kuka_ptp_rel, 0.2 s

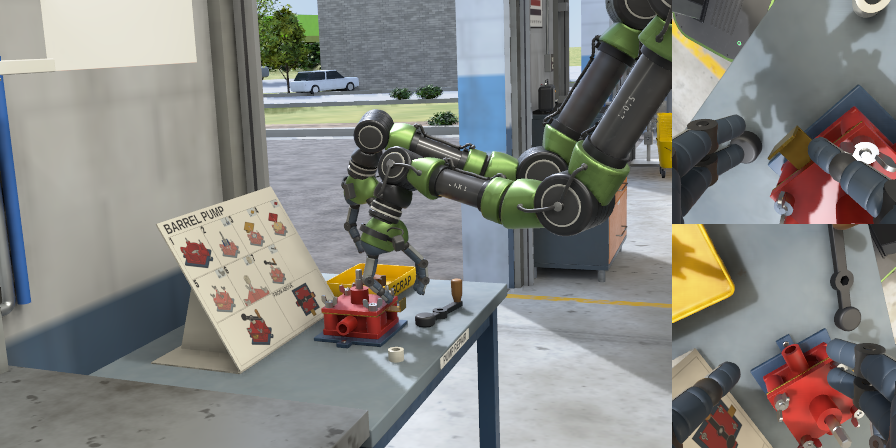R joints 0 24 89 -15 -91 -147, 614 -237 150, -19 14 -97, -78 58 24, 62, tips 0 -41 145, 12 38 147, -12 39 146. L joints -33 25 78 -21 -86 -128, 549 -67 92, -22 -9 -97, 91 35 -24, 45, tips 0 26 144, 12 -36 147, -12 -36 146. Torso joints 731. Camera 406 1560 546, 15 -97 -19, -99 -15 -6

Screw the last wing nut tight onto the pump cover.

R: PTP_REL {A1 0.30, A2 0.26, A3 -0.69, A4 0.24, A5 0.36, A6 -0.14}
R: GRIP(62.6)
L: PTP_REL {A1 -0.11, A2 0.50, A3 -0.96, A4 -0.09, A5 0.24, A6 0.20}
L: GRIP(48.0)
L: SET_thumb({thumb_x 0.0, thumb_y 3.4, thumb_z 0.7})
